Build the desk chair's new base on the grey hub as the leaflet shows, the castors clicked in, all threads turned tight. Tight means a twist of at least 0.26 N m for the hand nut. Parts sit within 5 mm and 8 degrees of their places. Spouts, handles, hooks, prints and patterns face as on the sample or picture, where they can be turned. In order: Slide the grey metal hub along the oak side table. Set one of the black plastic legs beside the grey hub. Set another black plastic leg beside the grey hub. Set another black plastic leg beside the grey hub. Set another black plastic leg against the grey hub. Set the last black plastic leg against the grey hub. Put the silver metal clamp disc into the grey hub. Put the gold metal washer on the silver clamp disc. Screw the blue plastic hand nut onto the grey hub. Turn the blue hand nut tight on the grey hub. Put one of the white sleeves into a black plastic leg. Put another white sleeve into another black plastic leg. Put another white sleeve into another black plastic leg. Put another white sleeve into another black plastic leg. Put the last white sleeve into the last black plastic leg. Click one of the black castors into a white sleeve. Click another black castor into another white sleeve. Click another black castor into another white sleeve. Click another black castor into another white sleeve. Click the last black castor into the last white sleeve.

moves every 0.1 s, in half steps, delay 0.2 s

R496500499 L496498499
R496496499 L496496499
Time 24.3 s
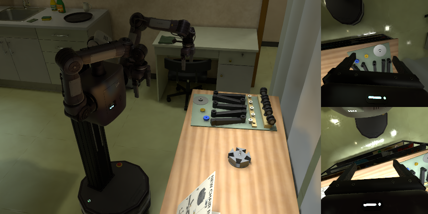C535 R472700570500600500546500589110e400633527 L537713661500600500546500589110e464645680

R496488499e503490503 L498488500e504490499
R498478500e504478501 L498476500e504478499
R498470500e504468499 L496468499e504468501
R497462497e504462501 L496460499e502462499
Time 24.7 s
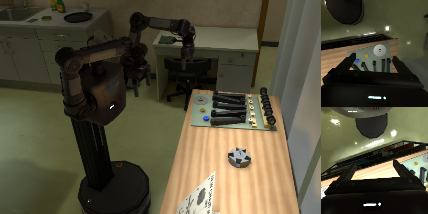C535 R472698570500600500546500589110e400631527 L537710661499600500545501589110e464643680

R496452499e499458504 L496450499e503456495
R496446499e498456508 L496446499e502454492
R496450499e498458508 L496450499e503456495
R496456499e501460504 L498456500e503458497
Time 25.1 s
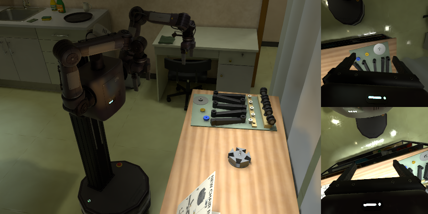C535 R472688570500600500546500589110e399622528 L537700661499600500546501589110e464634679

R498462500e504460501 L499460498e504460499
R498460500e506460500 L498460500e504460501
R496458499e504458501 L496458499e502460499
R496456499e501458502 L496454499e503458497
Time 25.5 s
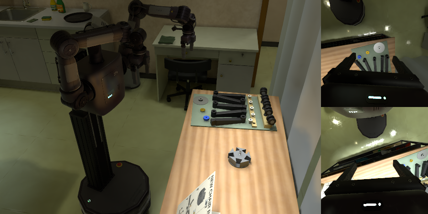C535 R472679570500600500546500589110e399612528 L537691661499600500546501589110e464624679

R496460499e504460501 L496456499e504460499
R496458499e504460501 L496458499e504460499
R496458499e501460502 L496458499e502460499
R498460500e503460503 L496458499e502460499
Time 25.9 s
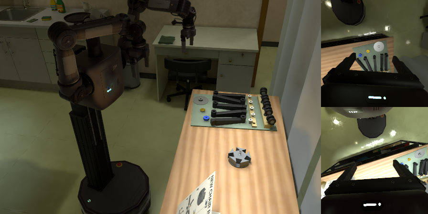C535 R472669570500600500546500589110e399603528 L537682661499600500546501589110e464615679

R496462499e504460501 L496460499e504460499
R496460499e504460501 L498460500e504460499
R496456499e501460502 L498456500e505460497
R496460499e504460501 L496458499e504460499
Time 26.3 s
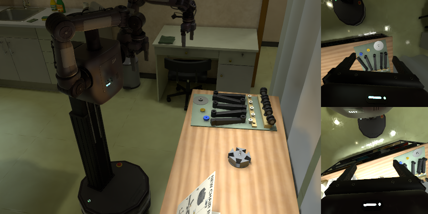C535 R472661570500600500546500589110e399594528 L537673661499600500546501589110e464606679

R497460497e504460501 L497458497e502460499
R497460497e504460501 L496458499e504460499
R496458499e503460503 L496458499e504460499
R496462499e506460500 L496464499e504462501
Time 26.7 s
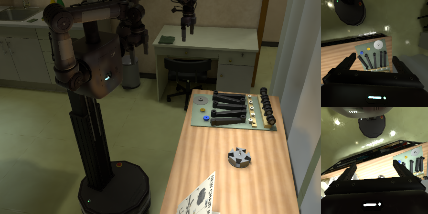C535 R472652570500600500546500589110e399586528 L537664661499600500545501589110e464597679

R496472499e510462494 L496472499e504466507
R496484499e507474496 L496480499e505478505
R496492499
hold
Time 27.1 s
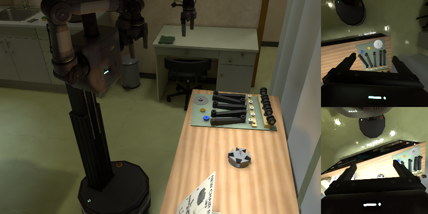C535 R472646570500600500546500589110e400578527 L537658661500600500546500589110e464590680

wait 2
R496498499
B500500499
B502502493
B506506482
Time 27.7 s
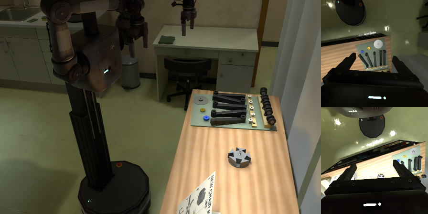C535 R472645570500600500546500589110e400578527 L537657661499600500546501589110e464590680

B510511468
B514515456
B518519445
B521521437
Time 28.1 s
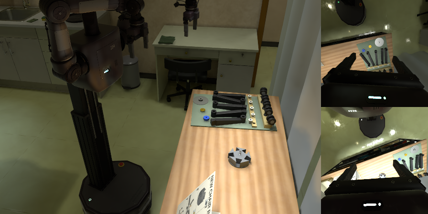C535 R473645566500600500552500585110e399578530 L544657653500600500552500586110e477590676

B523523431
B524524428
B524524425
B524523426
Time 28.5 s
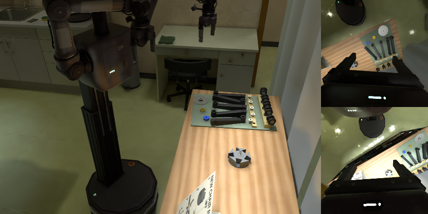C535 R479645556499600500568501573110e398578535 L566658627499600500567501574110e504590662

B523522430
B521521437
B518518445
B514515454
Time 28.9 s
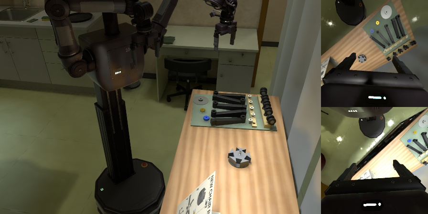C535 R481645544500600500582500557110e397578541 L582657594499600500582501557110e529590642

B510511466
B507507478
hold
hold
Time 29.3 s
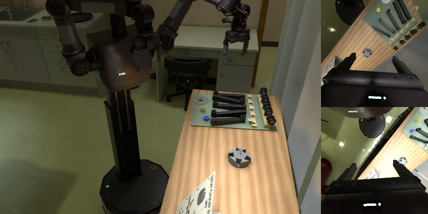C535 R482645536499600500589500546110e397578544 L588658573499600500589501546110e539590631

hold
hold
hold
hold
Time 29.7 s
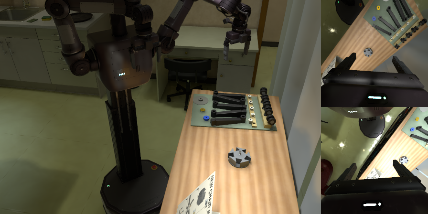C535 R481645536500600500589500545110e398578544 L587657572500600500589500546110e539590630

hold
hold
hold
hold
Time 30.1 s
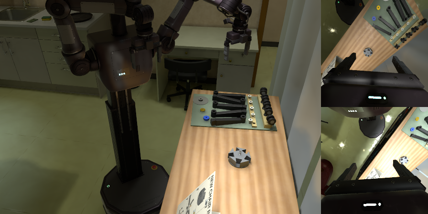C535 R482645536499600500589500545110e398578544 L588658572499600500589501546110e540590630

hold
L500500502
L506502508498498501500
L514506518493496502500
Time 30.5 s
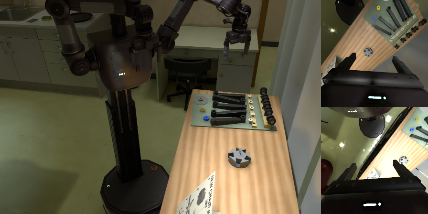C535 R481645536500600500589500545110e398578544 L588657572499600500589500546110e540590630

L522510528491494502500
L528516536489492503500
L533524541486490505500
L538536545484490506500
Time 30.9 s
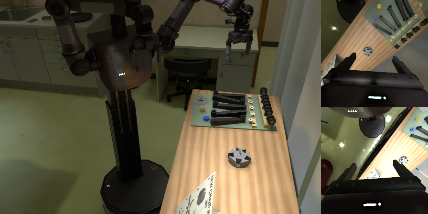C535 R481645536500600500589500545110e398578544 L592660576498600495587505549110e542594636

L540548545484490506500
L538564545484490508500e534564546
L533580541483490512500e538576545
L527596533484492513500e538582536
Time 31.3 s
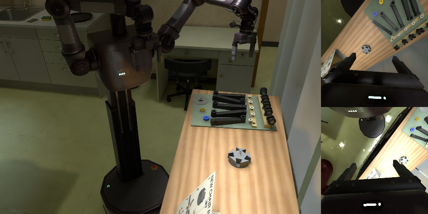C535 R481645536500600500589500545110e398578544 L601669586493598483583516554110e548605646

L519608521484496513500e539586526
L509620506486500515500e541594516
L497628487488504516500e543598502
L485634468490508514500e542598488
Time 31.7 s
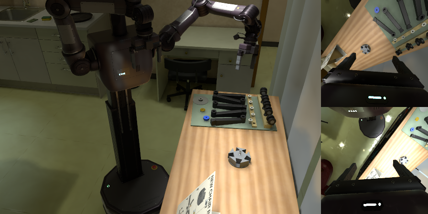C535 R482645536500600500589500545110e398578544 L608692592483594470578531554110e556624653

L473632450493514511500e543598469
L463626433496520509500e542592455
L458616420497524505500
L454604412500528502500
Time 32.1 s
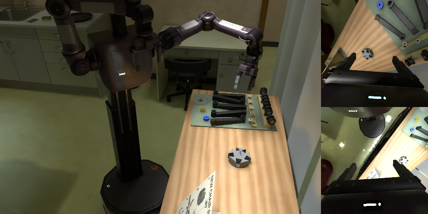C535 R482645536500600500589500545110e398578544 L604721583470589466578543545110e565645647

L451590407502532499500e533560416
L453574406503534495500e525542407
L458562397503540486500e527530393
L464546403506540483500e516518395
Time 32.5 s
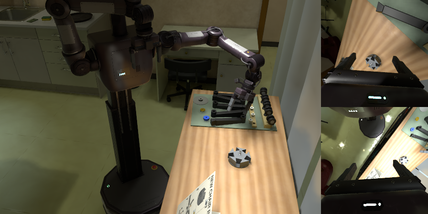C535 R481645536500600500589500545110e398578543 L595743565462588473585545528110e572658630

L478530416507536481500e509506399
L488516423505534479500e503494406
L497504431504532474500e500486416
L505492439505530472500e497480423
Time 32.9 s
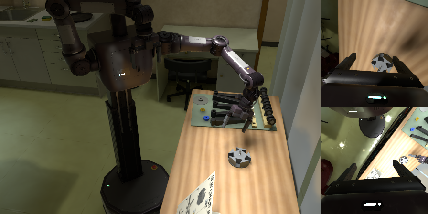C535 R481645536500600500589500545110e398578544 L588752543467594488594533503110e574660609

L512486445504528474500e491480430
L516482451504524476500e489480435
L519478457503520478500e489478444
L517476465503516480500e491476452
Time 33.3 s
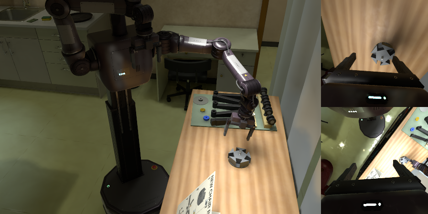C535 R481645536500600500589500545110e398578544 L591751530484599497597515481110e572655594

L512480476502512484500e492482467
L508484483501508488500e492486475
L504488491502504492500e491496479
Le498500485
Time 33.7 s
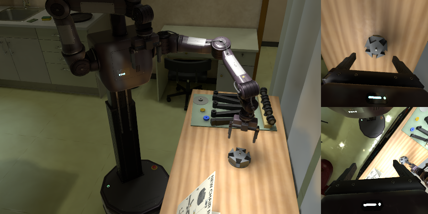C535 R481645536500600500589500545110e398578544 L595747523498600499596502471110e571650588

hold
hold
hold
hold
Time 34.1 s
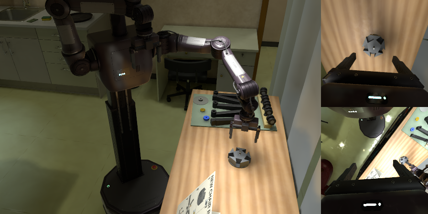C535 R481645536500600500589500545110e398578544 L595746522500600500595500470110e570650587

hold
hold
L495496503
hold
L495496503
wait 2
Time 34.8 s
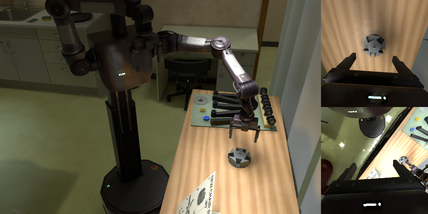C535 R481645536500600500589500545110e398578544 L595746522500600500595500470110e570650587

L496508501
L496520501
L498536501
L497548503
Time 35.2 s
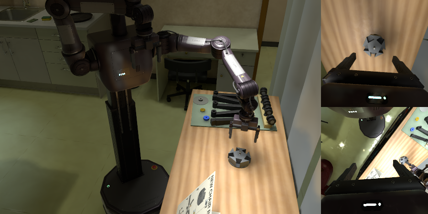C535 R481645536500600500589500545110e398578544 L595747522500600500595500470110e570651587

L495548503
L496540501498500500460
L496526501498500500460
L497514503500500500460
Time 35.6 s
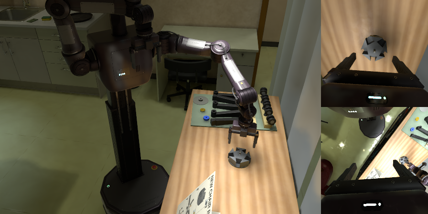C535 R482645536500600500589500545110e398578544 L595758522500600500595500470110e569656585

L498504501
L496500501
L496498501500500500460
L498498501500500500460
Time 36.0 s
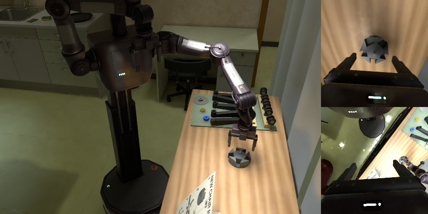C535 R481645536500600500589500545110e398578544 L595761522500600500595500470093e569658584

L498498501500500498460
L498498501500500498473
hold
hold
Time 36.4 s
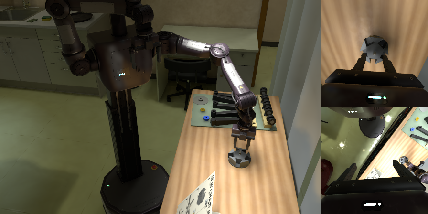C535 R481645536500600500589500545110e398578544 L595761522500600500595500470035e569658584

hold
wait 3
L496506501
L496520501
L496534501500500502500
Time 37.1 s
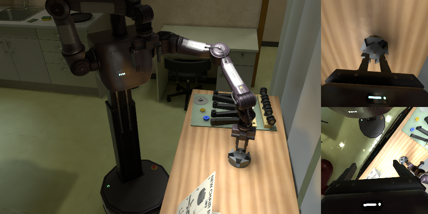C535 R481645536500600500589500545110e398578544 L595762522500600500595500470030e569658584

L498540501
L498534501
L498522501
L498508501
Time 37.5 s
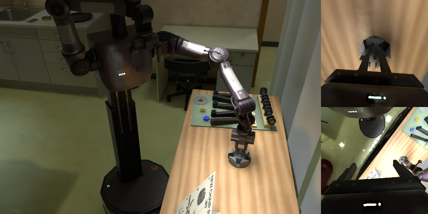C535 R481645536500600500589500545110e398578544 L594770522499600500595501470030e567663581

hold
L496498501
L496498501500500498470
hold
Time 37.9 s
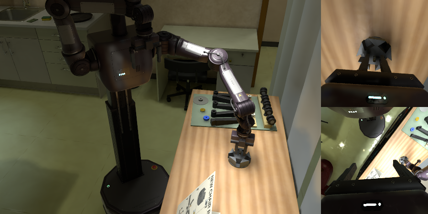C535 R481645536500600500589500545110e398578544 L594771522499600500595501470030e567664581

hold
hold
hold
hold
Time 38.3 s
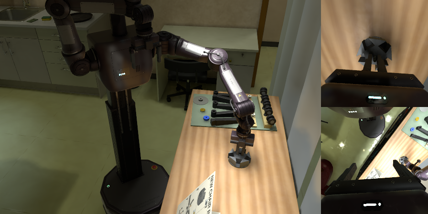C535 R481645536500600500589500545110e398578544 L594771522500600500595500470008e567664580

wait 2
L493492504
L484486506500496500500
L461486509500486500500
L435488513498478500500e514492528
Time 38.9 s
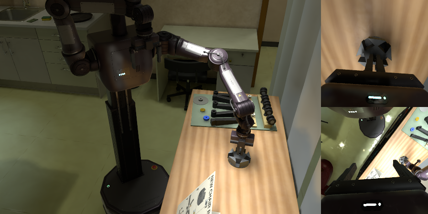C535 R482645536499600500589500545110e398578544 L594771522500600500595500470008e567663582

L422492516498476500500e512490528
L426488517500476500500e508500525
L436490515500480502500e506504518
L450494512500484502500e502502507
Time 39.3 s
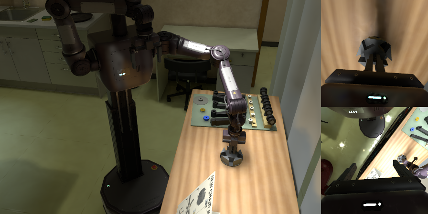C535 R481645536500600500589500545110e398578544 L581770525501600500599499485008e570662589

L467496508500490500500
L478496505500494500500
hold
hold
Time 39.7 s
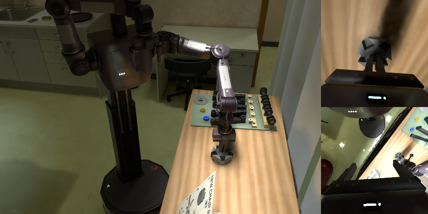C535 R482645536499600500589500545110e398578543 L572770527500600500600500496008e571662591

hold
hold
L498500500
L498504500
hold
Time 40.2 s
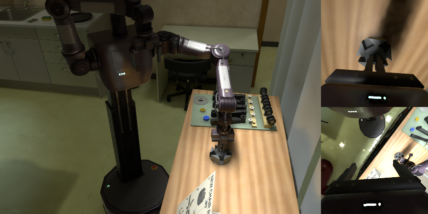C535 R481645536500600500589500545110e398578543 L571770527500600500600500497008e571662591

L498496500500498500500
hold
hold
L497500503500500500522
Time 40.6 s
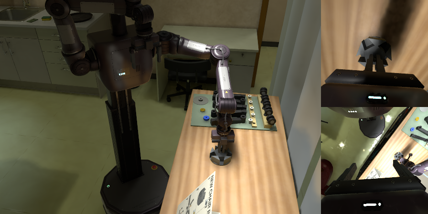C535 R481645536500600500589500545110e398578543 L571771527500600500600500498008e571663591

hold
hold
hold
hold
hold
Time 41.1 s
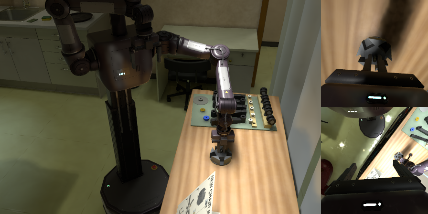C535 R481645536500600500589500545110e398578543 L571772527500600500600500498029e571663591

hold
hold
R491510494500504500500 L496482501
R486524482500510500500 L497468503500500500510
R476544463500520500500 L502466525500494500500
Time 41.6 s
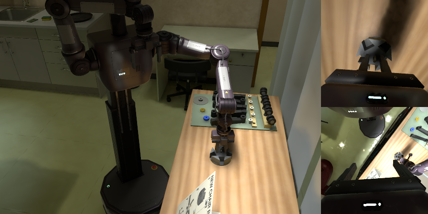C535 R481646536499600500590501544110e398578543 L571770528500600500600500498030e571662591

R467560451500528500500 L507474553500486498500
R465572444500534500500 L513484580500478498500
R463576441498536500500 L517492599500472500500
R461578443498534500500 L519498608500470502500
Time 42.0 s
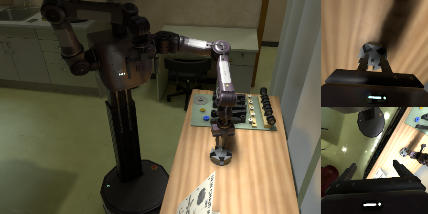C535 R475659525499600501597501525110e395581532 L573765538501600500600499508040e573659603

R458578444500534498500e484540432 L519500608500472502500
R456580446500536498500e484546432 L517498607500472500500
R454582445500536500500 L517498605500470500500
R453580449498536500500 L517498605500470500500
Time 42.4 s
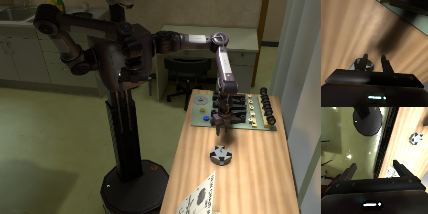C535 R467677513500600501600500499110e390589519 L578765561500600500596500530040e573657625

R451580455498536500500 L519498608500472500500
R450582459500534500500e481548452 L519498608500472500500
R448584460500534500500e478558449 L517500605500470500500
R446584462498536500500e471566450 L518500603500470500500
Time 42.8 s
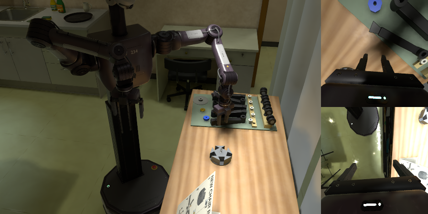C535 R457695502500600501596500472110e385599509 L583765584500600499587500550040e567653644

R445584466498536500500e463580450 L517498605502472500500e460488562
R441584471500534500500e461582459 L519498608500472500500
R440584475500534500500e458580471 L519498608500472500500
R439584479498536500500e457576481 L518498610500470500500
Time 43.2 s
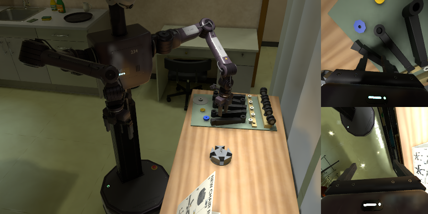C535 R445714495500600501585501447110e376615499 L587765607500600499573500568040e558650659

R441584481498536500500e453574488 L519500606500470500500
R438584485500534500500e451576496 L519500606500472500500
R435584488500534500500e445580505 L518498603500472498500
R434584492498536500500e443584515 L518498601500472498500
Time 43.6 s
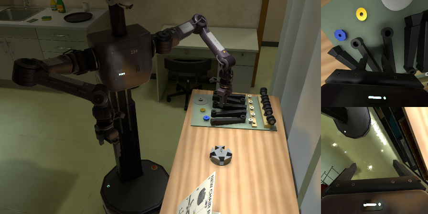C535 R432733490500600501568500426110e365632496 L592765631500600499556501583040e549647668

R433582496498536500500e447574522 L515498597500474500500
R432582500500536500500e450566527 L512498583500478500500
R433582504500534500500e453552532 L511498565500482500500
R431582505500534500500e461536532 L508500543500488500500
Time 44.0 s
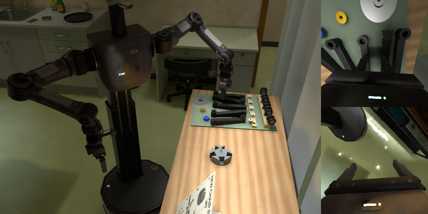C535 R418751489500600500545500411110e353649501 L596765652500600499539501592040e544646672

R432580508498536500500e463528532 L504498526502492500500
R429580511498536500500e468524531
R428578515500534500500e475520527
R433572514500532500500e480518522 L498498501
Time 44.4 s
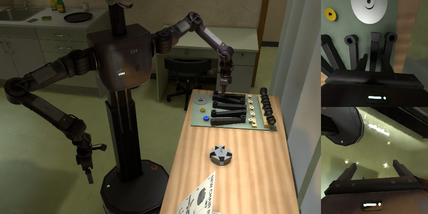C535 R403770491500600500519500402110e345656508 L598765658500600500533500595040e543646672

R439566514500530500500e484518521 Le501494496
R454550511499524498500
R471530507499514498500
R487514503500506500500
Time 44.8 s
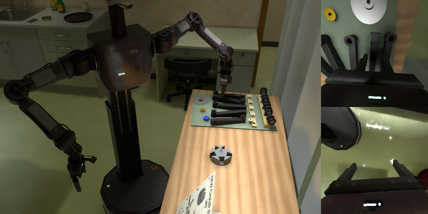C535 R390784494500600500497500400110e342660512 L598765658500600500533500594040e544645672

hold
hold
hold
hold
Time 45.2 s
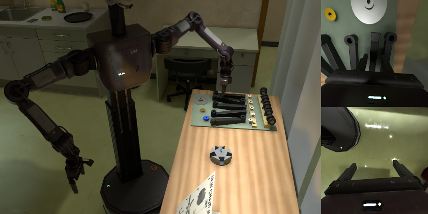C535 R389786494500600500494500400110e342660512 L598765658500600500533500594040e544645672

hold
R498498501
hold
R498500501
R498500501
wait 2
L499512498
L499526496500502498500
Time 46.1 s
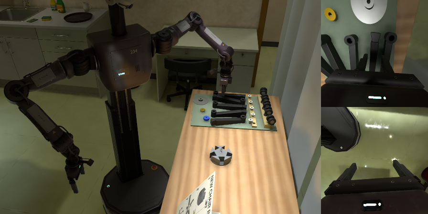C535 R388786495500600500494500400110e342660513 L598765658500600500533500594040e544645672

L501544496
L500554500
L498546500
L498530501
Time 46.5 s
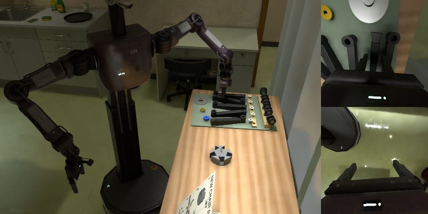C535 R388786495500600500494500400110e342660513 L598773657500600500534500594040e548649669

L498514501498500500500
hold
hold
L498498500500500500460
